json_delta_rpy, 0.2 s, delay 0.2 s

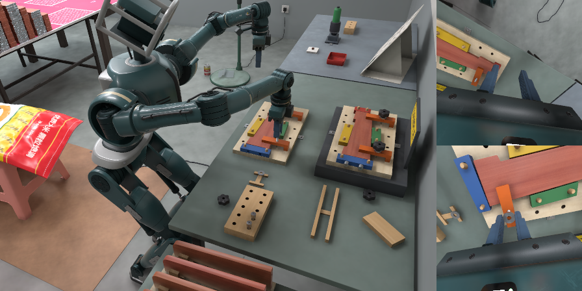R 496 80 866, 0 1 -100, 10 99 1, 23. L 351 379 991, 0 0 -100, -17 98 0, 41. Base. Camera 643 -985 1605, -27 75 -60, 95 31 -3

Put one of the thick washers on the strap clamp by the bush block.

{"right": {"position": {"x": 0.5, "y": -0.2, "z": -8.1}, "grip": 0.00}}
